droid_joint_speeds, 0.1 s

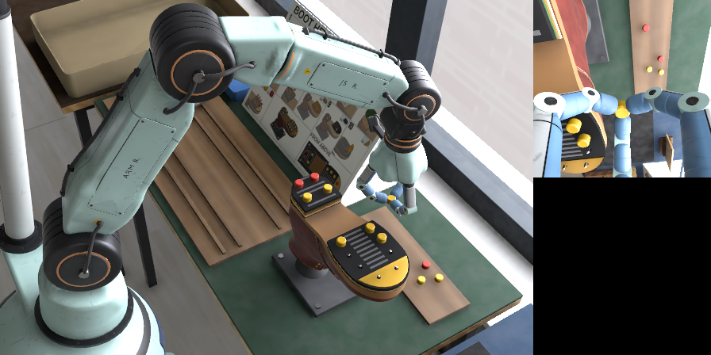R joints 17 18 90 3 62 20, 480 -140 1037, 2 0 -100, 79 -62 1, 11, tips 0 -14 131, 12 6 131, -11 7 131. Torso joints 249. Base. Camera -129 -738 1947, 35 60 -72, 86 -50 1

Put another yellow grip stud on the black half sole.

[0.42, -0.55, 0.65, 0.04, -0.07, 0.17, 1.00, 0.000, 0.000, 0.000, 0.000, 0.000, 0.000, 0.000, 0.000, 0.000, 0.000, 0.000, 0.000, 0.00]
